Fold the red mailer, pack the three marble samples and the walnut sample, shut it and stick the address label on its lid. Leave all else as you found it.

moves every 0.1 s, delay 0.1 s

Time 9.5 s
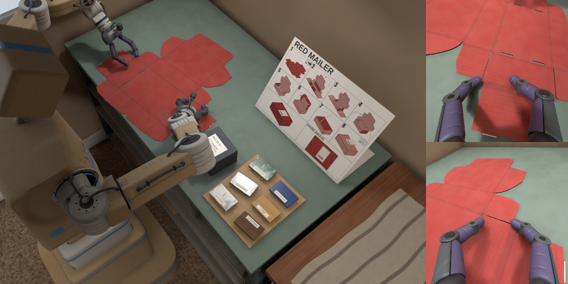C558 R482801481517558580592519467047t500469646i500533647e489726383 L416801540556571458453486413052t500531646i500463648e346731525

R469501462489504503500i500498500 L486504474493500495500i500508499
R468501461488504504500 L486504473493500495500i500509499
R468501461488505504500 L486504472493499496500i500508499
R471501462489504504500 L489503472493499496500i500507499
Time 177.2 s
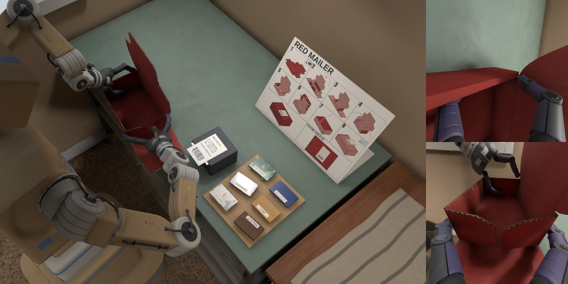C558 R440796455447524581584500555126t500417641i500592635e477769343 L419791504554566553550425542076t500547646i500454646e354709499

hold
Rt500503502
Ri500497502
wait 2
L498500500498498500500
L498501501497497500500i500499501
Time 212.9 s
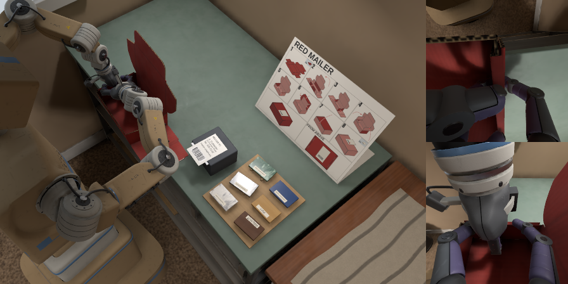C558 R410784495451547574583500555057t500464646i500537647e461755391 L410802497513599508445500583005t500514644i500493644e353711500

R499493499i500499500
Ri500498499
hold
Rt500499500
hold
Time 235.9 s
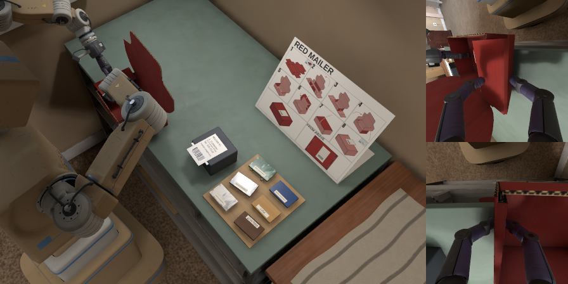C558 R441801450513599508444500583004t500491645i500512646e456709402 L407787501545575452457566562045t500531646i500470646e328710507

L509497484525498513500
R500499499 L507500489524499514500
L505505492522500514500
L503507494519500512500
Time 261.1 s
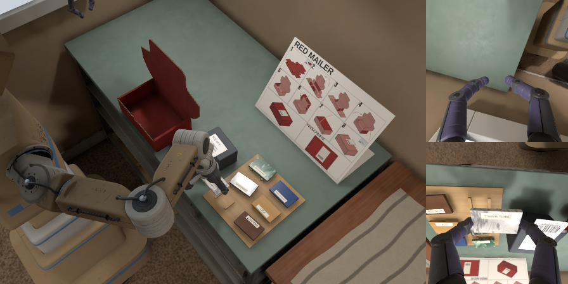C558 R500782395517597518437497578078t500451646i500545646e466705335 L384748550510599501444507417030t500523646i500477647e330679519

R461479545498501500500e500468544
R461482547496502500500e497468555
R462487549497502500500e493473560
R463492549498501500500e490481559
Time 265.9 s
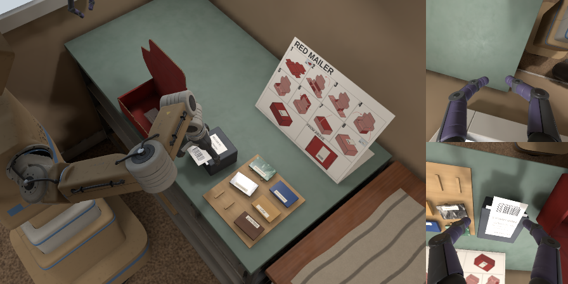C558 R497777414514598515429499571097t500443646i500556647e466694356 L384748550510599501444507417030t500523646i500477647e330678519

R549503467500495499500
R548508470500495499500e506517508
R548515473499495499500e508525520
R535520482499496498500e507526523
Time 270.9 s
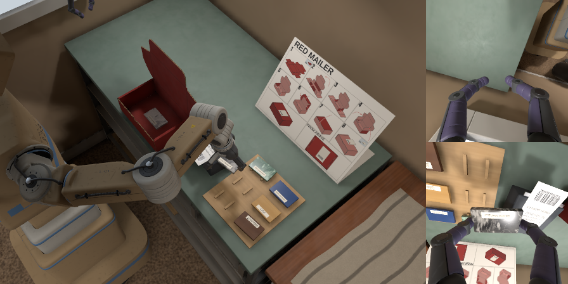C558 R511775410515597519426498567078t500452646i500546646e469702354 L384748550510599501444507417030t500523646i500477647e330679519

R446494535498502501500e495484524
R446498536497502501500e495488532
R447499536497503501500e493488538
R448499538498503501500e488485543
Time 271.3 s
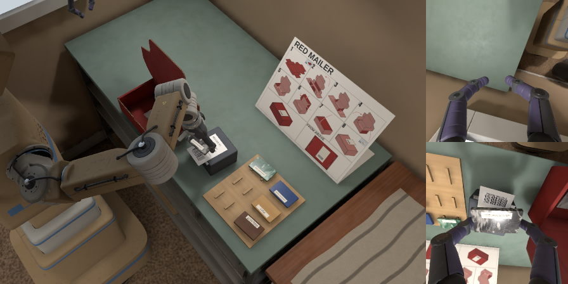C558 R489773426516598515429501570078t500452646i500546646e466695362 L384748550510599501444507417030t500523646i500477647e330679519

R451498540499503501500e485488546
R453496543500503501500e483494548
R455495545500504501500e480498550
R457496545501504501500e473495549
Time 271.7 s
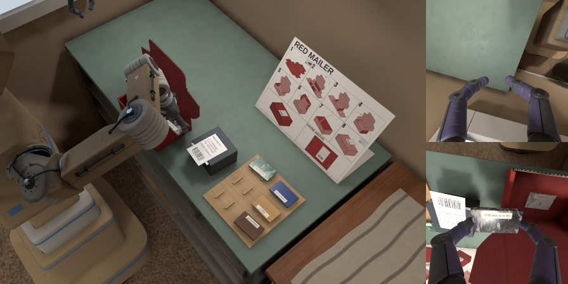C558 R466772447516598512434502575078t500452646i500546646e458689387 L384748550510599501444507417030t500523646i500477647e330678519

R459499544501503501500e469495545
R464510539501503500500e472507543
R469525533501503500500e478520539
R480542522e490532529
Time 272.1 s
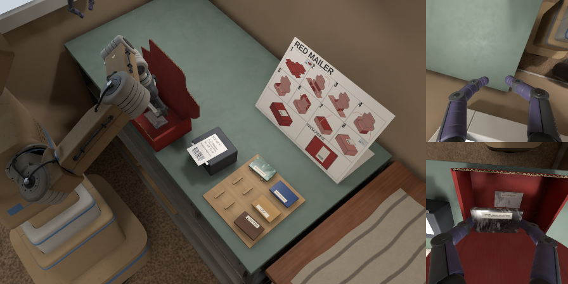C558 R451776464516598512437501578078t500452646i500546646e448689402 L384748551510599501444507417030t500523646i500477647e330678519

R491551510e501539518
R498544501e504533510
R500531498e503522505
R500518498
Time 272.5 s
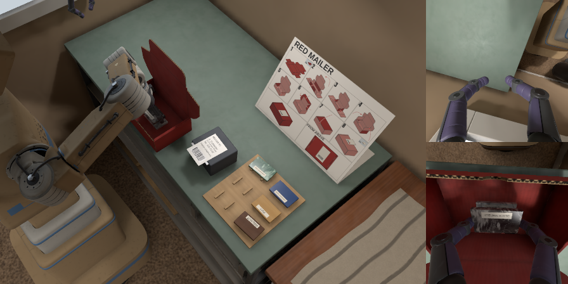C558 R447797468516598512438501578078t500452646i500546646e446705412 L384748551510599501444507417030t500523646i500477647e330678519

R500510498501500500500
hold
hold
hold
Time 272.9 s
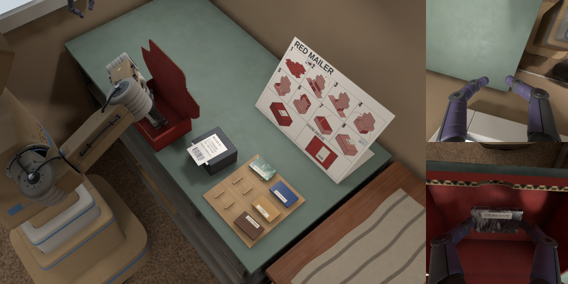C558 R447800468516598513438500578078t500452646i500546646e446707412 L384748551510599501444507417030t500523646i500477647e330678519

hold
hold
R500499498
R501499497
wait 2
R500498498
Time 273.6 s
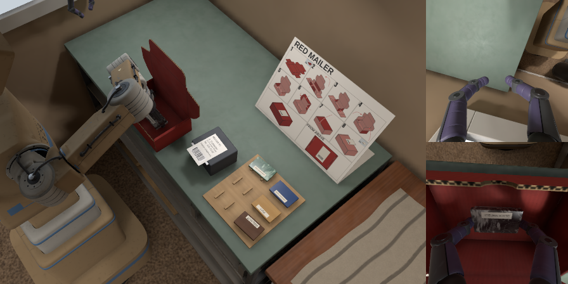C558 R448800468516598513438500578078t500452646i500546646e446707412 L384748551510599501444507417030t500523646i500477647e330678519

hold
Rt500535494i500452486
Rt500516499i500477497
Rt500499500i500501500
Rt500497500i500502500
Rt500496500i500504500
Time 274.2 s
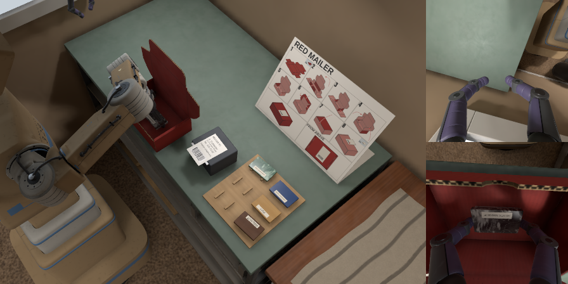C558 R448800468516598513438500578083t500449646i500548646e447707411 L384748551510599501444507417030t500523646i500477647e330678519

Rt500492500i500509500
Ri500509500
Rt500496500i500505500
Rt500500501
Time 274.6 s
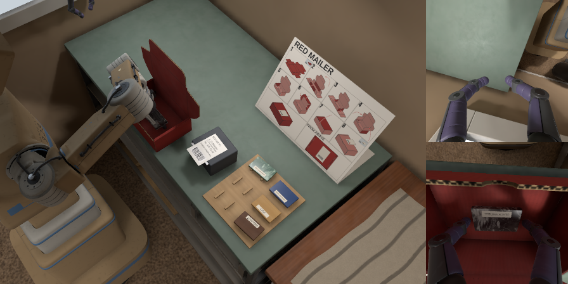C558 R448800468516598513438500578098t500442646i500556647e447707411 L384748551510599501444507417030t500523646i500477647e330678519

Rt500501500
Rt500501500
R500480499
R500455498
R504443494
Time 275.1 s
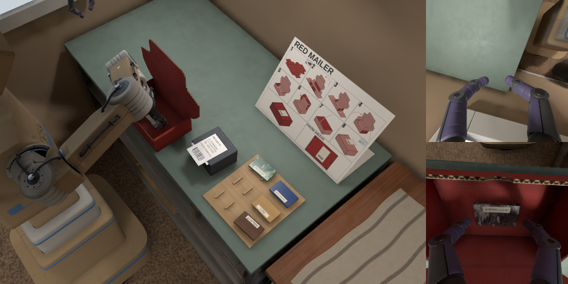C558 R448794468516598513438500578097t500443646i500556647e447705411 L384748551510599501444507417030t500523646i500477647e330679519

R510441489500500500500
R522456478500499499500e509472474
R536476466501499499500e520483464
R545490459501498499500
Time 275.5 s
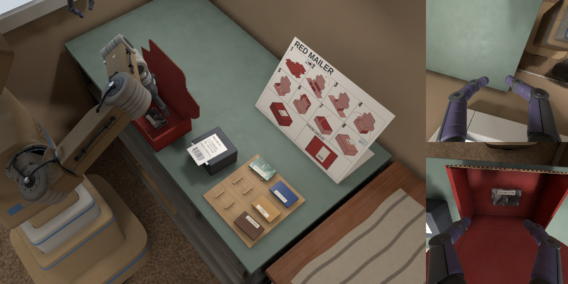C558 R455773461517597514437500578097t500443646i500556647e448691402 L384748551510599501444507417030t500523646i500477647e330678519

R546498457501498499500
R546501457501498499500
R546502458501498499500
R546502460501498498500e514505462
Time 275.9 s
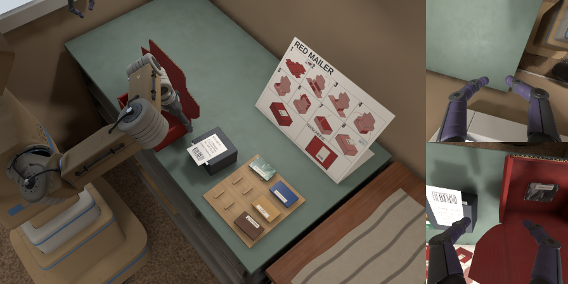C558 R475772443518597517434499576097t500443646i500556647e460690382 L384748550510599501444507417030t500523646i500477647e330679519

R549502462502499498500e511506465
R550501466502500498500e508508471
R553502468503500498500e507511477
R553502472503500497500e507516482
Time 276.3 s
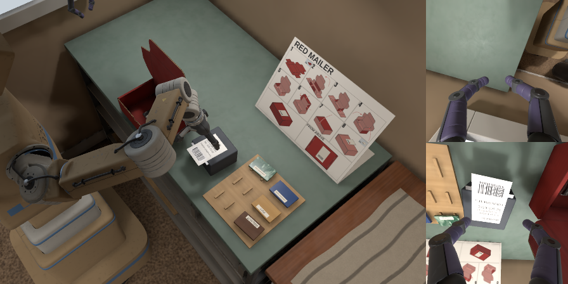C558 R497774428519596520433498574097t500443646i500556647e465693365 L384748550510599501444507417030t500523646i500477647e330678519

R555502472503500497500
R554504473504500496500
R554507473504499495500e506520498
R550516476503499494500
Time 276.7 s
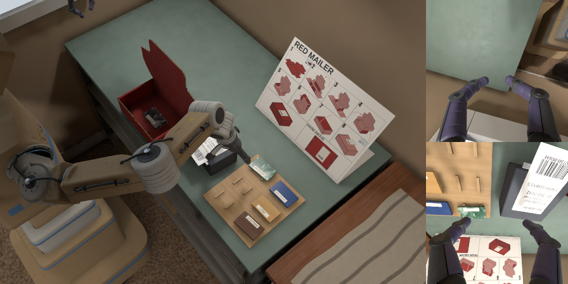C558 R522776415523594525433496574097t500443646i500556647e468699358 L384748550510599501444507417030t500523646i500477647e330679519

R546525481502498493500
R534527490501498494500
R517523500
R505514504
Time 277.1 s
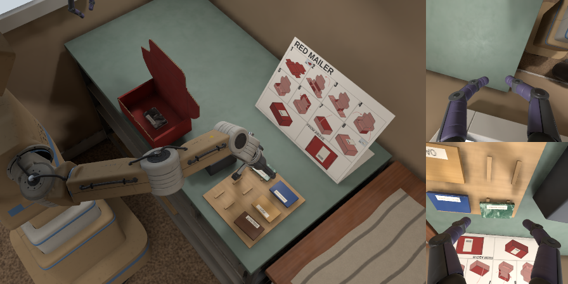C558 R539787408528592528430499572097t500443646i500556647e470709362 L384748550510599501444507417030t500523646i500477647e330679519

R499504504
hold
hold
R498499500
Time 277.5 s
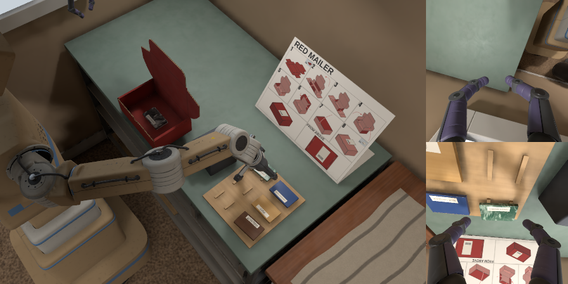C558 R540789409529591528430500572097t500443646i500556647e470712364 L384748550510599501444507417030t500523646i500477647e330679519

hold
R499502501
R501513506
R503522509
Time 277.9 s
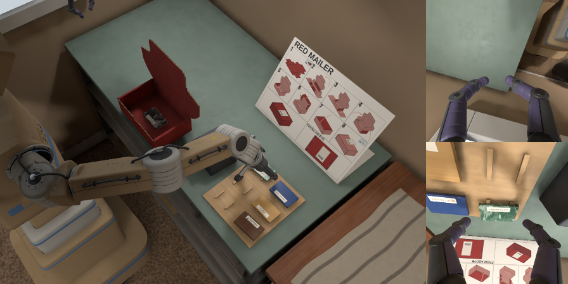C558 R541791410529591528430500572097t500443646i500556647e470713365 L384748550510599501444507417030t500523646i500477647e330679519

R504522508
R503515505
R500507502
R498500500
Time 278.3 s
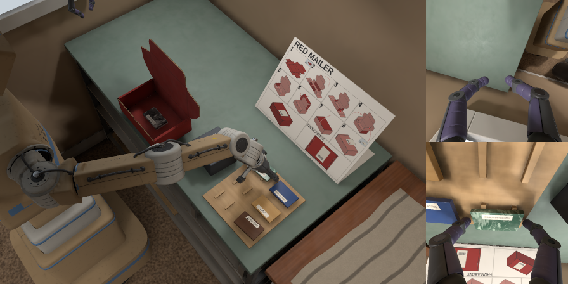C558 R543800413529592528430500572097t500443646i500556647e470722374 L384748550510599501444507417030t500523646i500477647e330679519

hold
hold
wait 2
R496498499
R495497499
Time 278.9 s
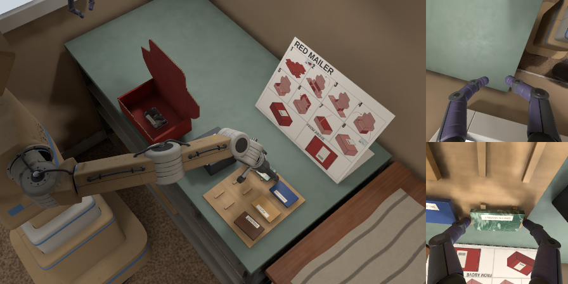C558 R543800413529591528430500572097t500443646i500556647e469722375 L384748550510599501444507417030t500523646i500477647e330679519

R495497499
hold
hold
Rt500502500i500497500
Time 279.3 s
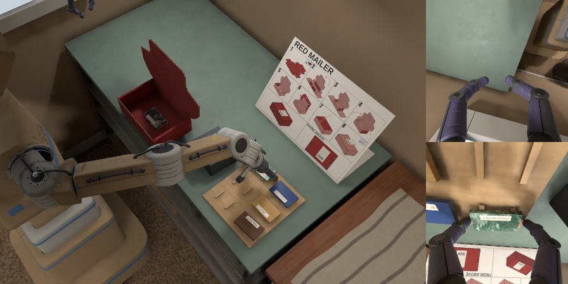C558 R543800413529591528430500572097t500443646i500556647e470721373 L384748550510599501444507417030t500523646i500477647e330679519

Rt500505500i500495500
Ri500495500
Ri500495500
Rt500502500i500495500
Rt500497500i500495500
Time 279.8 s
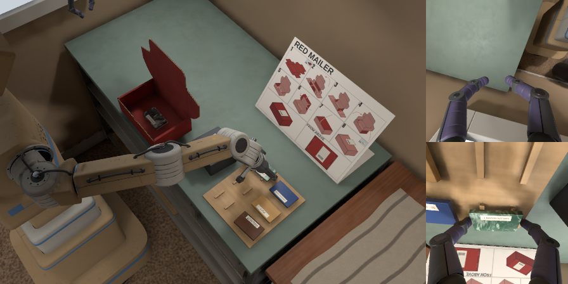C558 R543800413529591528430500572086t500447646i500550646e470721373 L384748550510599501444507417030t500523646i500477647e330679519

Ri500495500
Ri500495500
Rt500503500i500498500
Rt500519500i500478498
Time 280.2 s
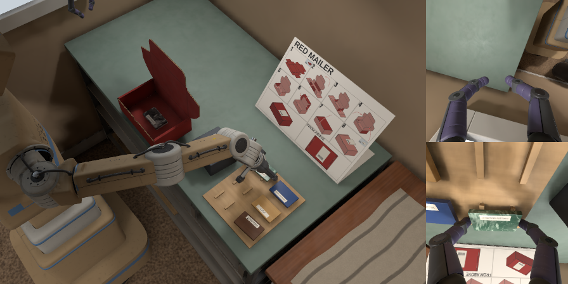C558 R543800414529591528430500572085t500445646i500546646e470721373 L384748550510599501444507417030t500523646i500477647e330679519

Rt500532497i500460491
Rt500539493i500449483
Ri500449483
Rt500539492i500447481
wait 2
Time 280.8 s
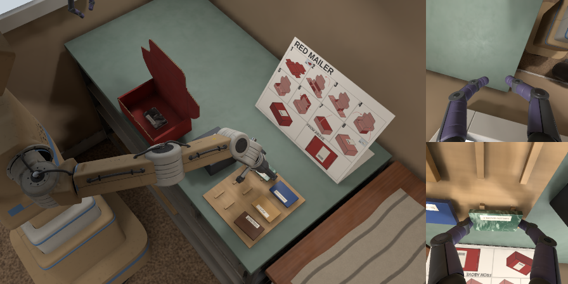C558 R543800413529591528430500572078t500450646i500544646e470721373 L384748550510599501444507417030t500523646i500477647e330679519

R492471500
R483446501
R468442503501498501500
R455450507501497502500
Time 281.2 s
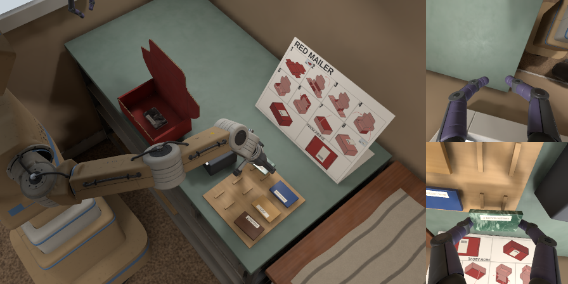C558 R538786414529591529430500572078t500450646i500544646e470713367 L384748550510599501444507417030t500523646i500477647e330678519

R446466512501497503500
R440480518501497503500
R438489522502497502500
R437492523502497502500
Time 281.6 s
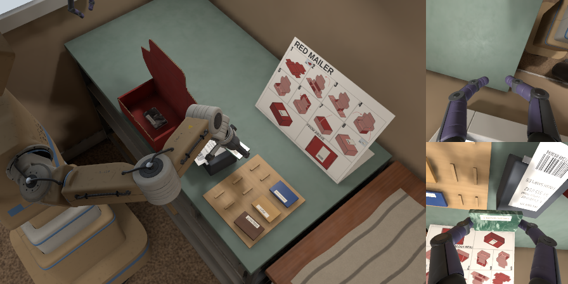C558 R515773421526591532427497569078t500450646i500544646e469703353 L384748550510599501444506417030t500523646i500477647e330679519

R436494523502497502500
R437494524503498502500
R436495526e499491520
R438495529e497487533
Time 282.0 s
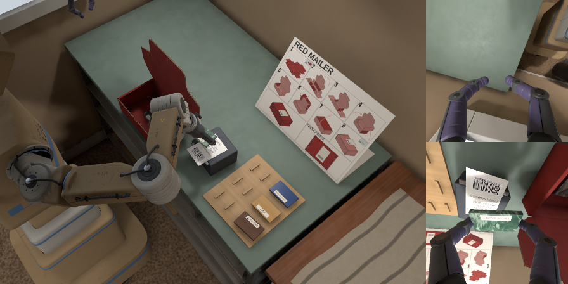C558 R488771431524590536425494566078t500450646i500544646e468701352 L384748550510599501444507417030t500523646i500477647e330679519

R442495536500502500500e493485550
R448495542499505500500e485483564
R450495547497507500500e473478574
R453498548496508499500e461477574
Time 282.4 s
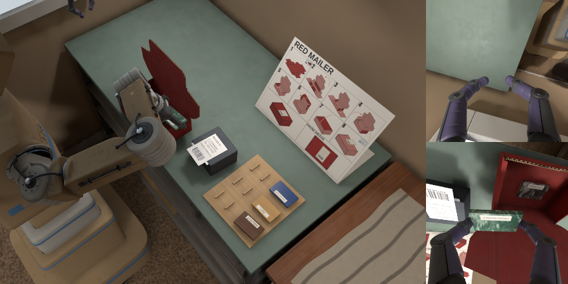C558 R462770451527591532430495571078t500450646i500544646e461691381 L384748550510599501444507417030t500523646i500477647e330678519

R458509544497508499500e458489567
R464523538498507499500e463509559
R477541524499504499500e478527544
R488554511500502499500
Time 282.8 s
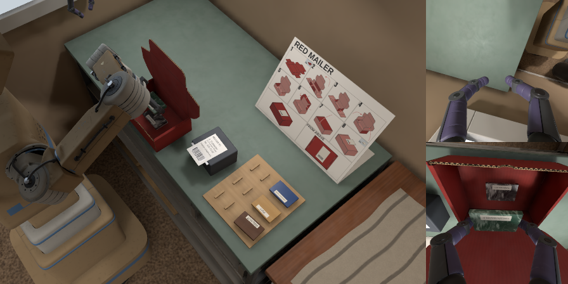C558 R448777467532591525438500578078t500450646i500544646e448690402 L384748551510599501444507417030t500523646i500477647e330678519

R496546502
R499533498
R500518497
R500511498
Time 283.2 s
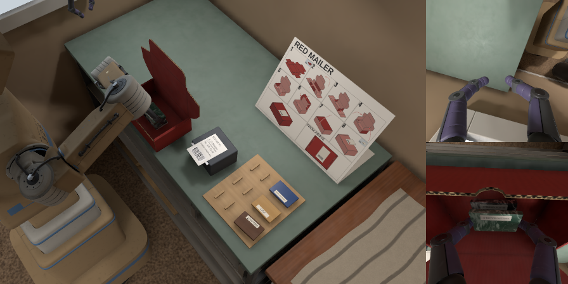C558 R447795469533591525439500579078t500450646i500544646e446703411 L384748551510599501444507417030t500523646i500477647e330678519

hold
R500500498
hold
hold
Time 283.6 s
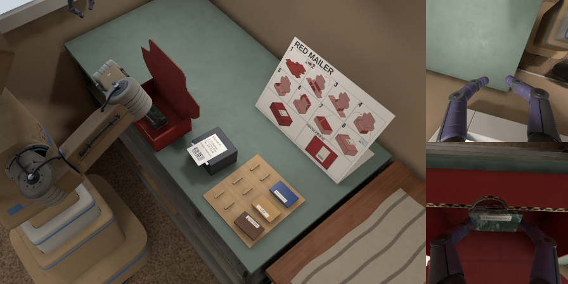C558 R447798469532591525438500579078t500450646i500544646e446705411 L384748551510599501444507417030t500523646i500477647e330678519

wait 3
R502499498
hold
hold
Rt500536494i500449484
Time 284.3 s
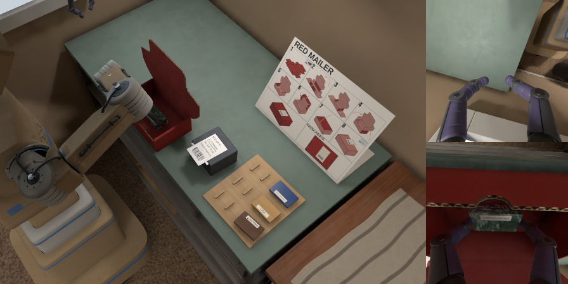C558 R447798468532591525438500579078t500450646i500545646e447705411 L384748551510599501444507417030t500523646i500477647e330678519

Rt500518499i500474496
Rt500499500i500500501
Rt500498500i500502500
Rt500496500i500504500
Rt500492500i500510500
Ri500511500
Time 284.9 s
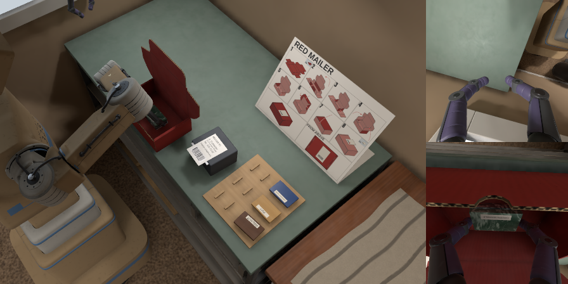C558 R447798468532591525438500579085t500447646i500548647e447705411 L384748551510599501444507417030t500523646i500477647e330678519

Rt500497500i500507500
Rt500501500
Rt500502500
Ri500499499
R500482499t500501500
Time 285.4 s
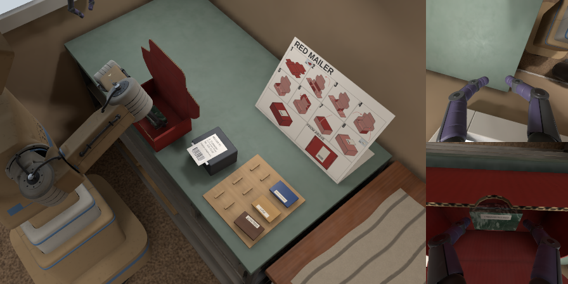C558 R447798468532591525438500579098t500443646i500557647e447705411 L384748551510599501444507417030t500523646i500477647e330678519

R500455499
R504441493
R511441484499500501500e503461475
R522458471e511467465
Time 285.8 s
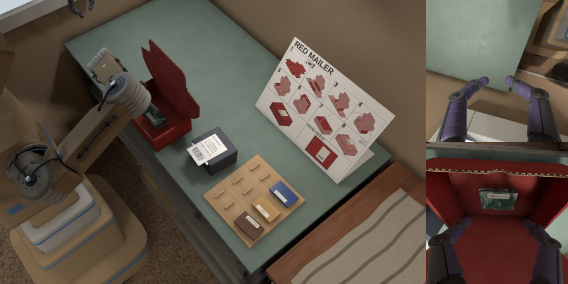C558 R449776466532591525438500579096t500443646i500556646e447691404 L384748551510599501444507417030t500523646i500477647e330679519

R532479457498499502500e523481455
R539495448498499502500e530496449
R541503446498499502500e529505447
R539505448498499502500e524509447
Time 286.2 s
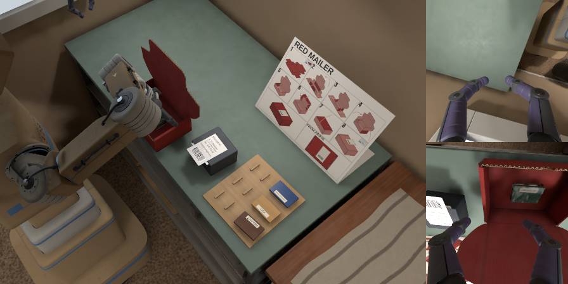C558 R463772448530592524437500578096t500443646i500556646e456686387 L384748550510599501444507417030t500523646i500477647e330678519

R538505449498499502500
R539505448498499502500
R539504448497499502500
R539504447
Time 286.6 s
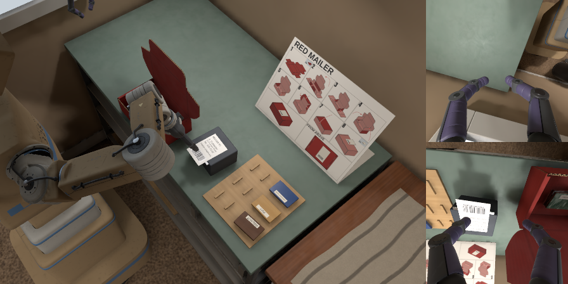C558 R480775425526594523436499576096t500443646i500556646e465691362 L384748550510599501444507417030t500523646i500477647e330679519

R539503448498499501500
R538502449497499502500
R539502449497499502500
R538503449498499501500
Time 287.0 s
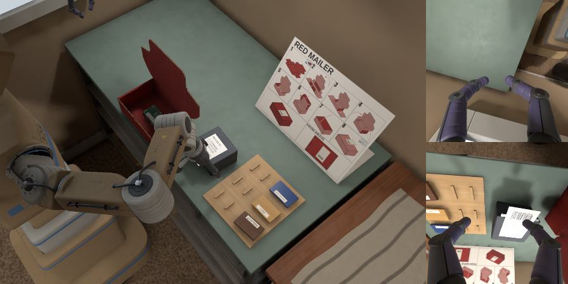C558 R497777402522595520434500575096t500443646i500556646e465698341 L384748550510599501444507417030t500523646i500477647e330679519

R537503448498499501500e495507480
R536503446497498502500
R534503445497498502500
R532508447496499501500
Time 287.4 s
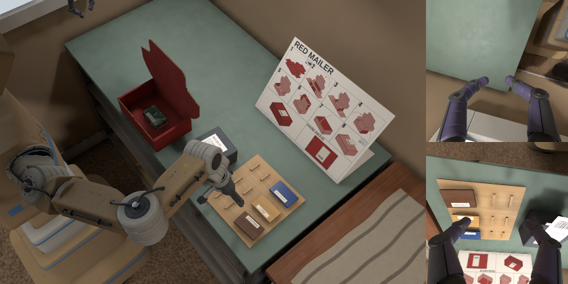C558 R513779379518597518432499573096t500443646i500556646e463703330 L384748550510599501444507417030t500523646i500477647e330678519

R533514449496499501500
R525518465497499501500e509513515
R513520486e508516512
R505515498e505511507
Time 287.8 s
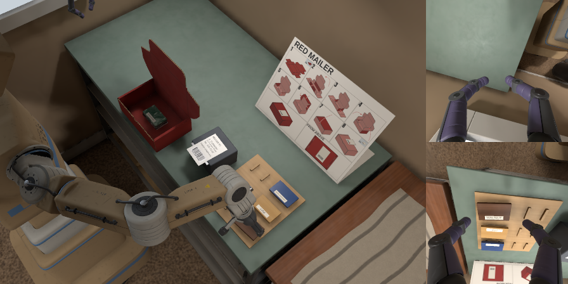C558 R525786360514598515431499572096t500443646i500556646e465707332 L384748550510599501444507417030t500523646i500477647e330679519

R501505501e503505505
hold
hold
hold
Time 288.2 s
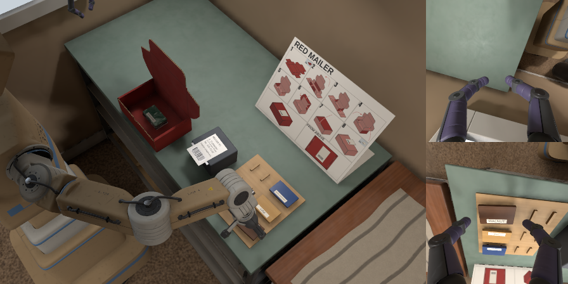C558 R527790361515598514431500572096t500443646i500556646e466710333 L384748550510599501444507417030t500523646i500477647e330678519

hold
R498498501
R497497502
hold
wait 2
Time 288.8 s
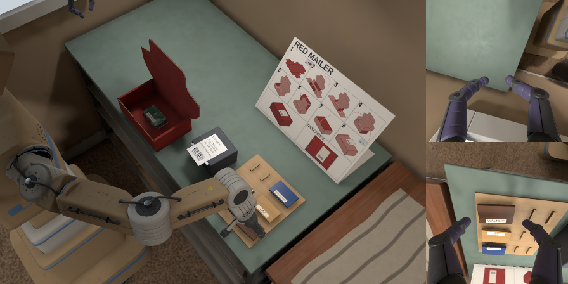C558 R526789361515598514431500573096t500443646i500556646e466710333 L384748550510599501444507417030t500523646i500477647e330678519

R502510503500499500500
R505522506
R504523506
R502517504
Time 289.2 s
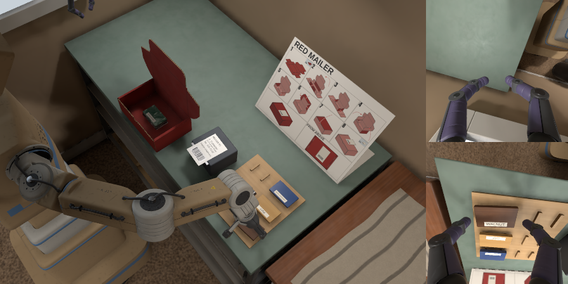C558 R528797363514598514431500572096t500443646i500556646e467713337 L384748550510599501444507417030t500523646i500477647e330678519

R500507502
R499500500
hold
hold
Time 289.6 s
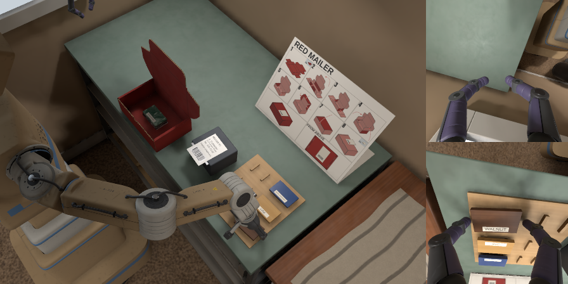C558 R529799363515598514430500572096t500443646i500556646e468715337 L384748550510599501444507417030t500523646i500477647e330678519

Rt500505500i500493500
hold
hold
Rt500502501i500494501
Ri500494501
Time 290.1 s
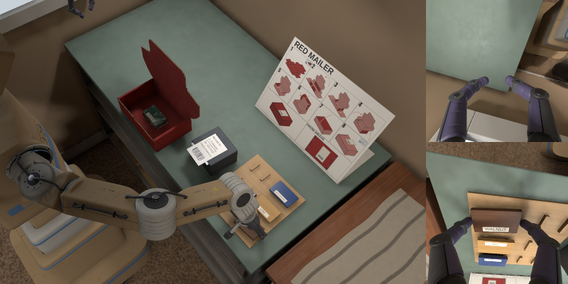C558 R529800363515598514430500572086t500448646i500550646e468715337 L384748550510599501444507417030t500523646i500477647e330678519

Rt500502500i500494500
Rt500505500i500491500
Rt500520499i500472496
Rt500533495i500454488
Rt500537494i500449484
Rt500540492i500447482
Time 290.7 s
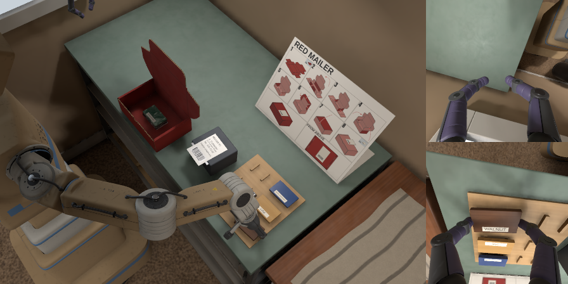C558 R529800363515598514431500572079t500450646i500545646e468715337 L384748550510599501444507417030t500523646i500477647e330678519

hold
Rt500539492
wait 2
R492476510
R484455521500499499500
R473458535500498498500
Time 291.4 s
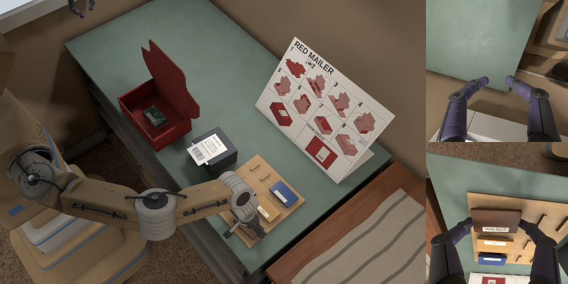C558 R528796365515598515431500572078t500451646i500545646e467713336 L384748550510599501444507417030t500523646i500477647e330678519

R465472546500498498500
R461480550500500499500
R459482551e502486515
R458482549501503501500e502481521
